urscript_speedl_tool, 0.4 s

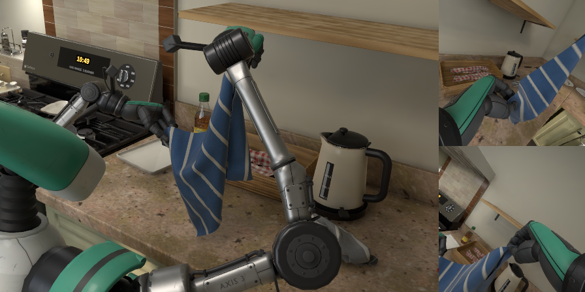R 40 250 935, 8 76 65, 16 -65 74, 0, tips 12 49 121, 18 55 126, 3 53 125, -12 48 122, -28 50 109. L -107 468 1053, 54 56 -63, -78 6 -62, 0, tips 16 -44 122, 21 -57 125, 5 -56 124, -13 -52 122, -28 -55 109. Base. Camera 1638, 2 42 91, 100 -4 0

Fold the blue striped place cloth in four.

speedl(in_tool([-0.014, -0.020, 0.047, 0.06, 0.04, 0.05]), a=5) # right
rq_move(255) # right
set_thumb([0.000, 0.000, 0.000]) # right
set_index([0.000, 0.000, 0.000]) # right
set_middle([0.000, 0.000, 0.000]) # right
set_ring([0.000, 0.000, 0.000]) # right
set_little([0.000, 0.000, 0.000]) # right
speedl(in_tool([0.003, 0.012, -0.114, 0.24, -0.48, 0.06]), a=5) # left
rq_move(255) # left
set_thumb([0.000, 0.000, 0.000]) # left
set_index([0.000, 0.000, 0.000]) # left
set_middle([0.000, 0.000, 0.000]) # left
set_ring([0.000, 0.000, 0.000]) # left
set_little([0.000, 0.000, 0.000]) # left
set_base([0.000, 0.000, 0.000])
